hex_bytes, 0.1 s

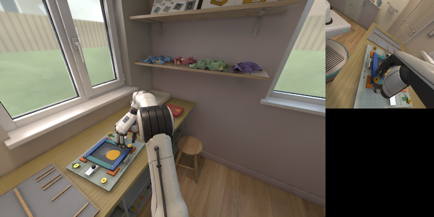R -210 573 579, 0 100 1, -69 0 -72, 37, tips 21 38 176, 33 95 178, 9 95 178, -14 57 94, -30 55 85. Base. Camera 1452, 0 49 87, 100 0 0

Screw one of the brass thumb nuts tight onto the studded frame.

7FE80382A8027FD7F3BBB800800800800800800800800800800800800800800800800800800
